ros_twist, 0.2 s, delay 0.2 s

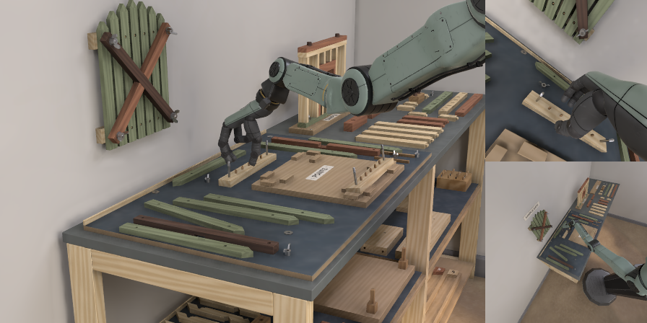R 489 -672 64, 0 0 -100, 86 -51 0, 46, tips 19 24 149, 31 89 150, 8 88 150, -13 49 79. Base. Camera 519 1037 580, -2 -96 -29, -100 3 -2

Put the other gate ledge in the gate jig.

twist: {linear: {x: -0.001, y: -0.002, z: -0.065}, angular: {x: 0.00, y: 0.00, z: 0.02}}
gripper: {position: 0.046}
thumb: {thumb_x: 0.000, thumb_y: 0.000, thumb_z: 0.000}
index: {index_x: 0.000, index_y: 0.000, index_z: 0.000}
middle: {middle_x: 0.000, middle_y: 0.000, middle_z: 0.000}
ring: {ring_x: 0.000, ring_y: 0.000, ring_z: 0.000}
cmd_vel: {linear: {x: 0.000, y: 0.000}, angular: {z: 0.00}}
